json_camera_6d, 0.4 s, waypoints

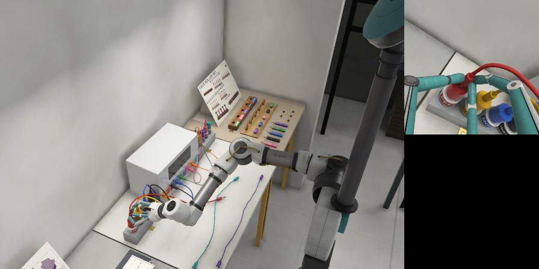R -314 360 1698, -74 20 65, 43 -60 67, 5, tips 0 -19 197, 5 2 200, -1 2 199. Base. Camera 2341, 0 -79 -62
{"arm": {"position": [-0.314, 0.360, 1.698], "rotation": [-0.520, -0.776, -0.357, 0.433, -0.599, 0.673], "gripper": 0.005, "thumb": [0.000, -0.019, 0.197], "index": [0.005, 0.002, 0.200], "middle": [-0.001, 0.002, 0.199]}, "base": [0.000, 0.000, 0.000]}

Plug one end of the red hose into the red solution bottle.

{"arm": {"position": [-0.313, 0.374, 1.712], "rotation": [-0.548, -0.748, -0.374, 0.387, -0.624, 0.679], "gripper": 0.050, "thumb": [0.000, 0.009, 0.187], "index": [-0.037, -0.021, 0.174], "middle": [0.036, -0.021, 0.173]}, "base": [0.000, 0.001, -0.001]}
